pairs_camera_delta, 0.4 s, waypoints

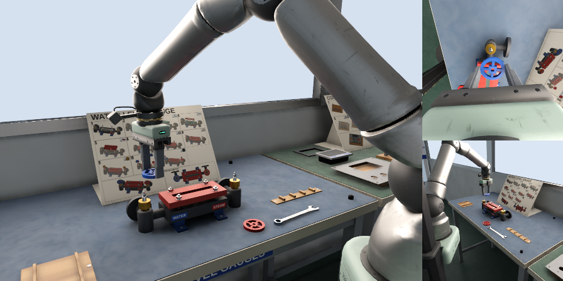R -148 75 772, 1 97 24, -65 -17 74, 54. Camera 1262, 0 -97 -24

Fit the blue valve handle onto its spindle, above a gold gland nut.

position x=-22 y=+23 z=-17 rotation rx=+0.2 ry=+1.4 rz=+0.7 grip=-8
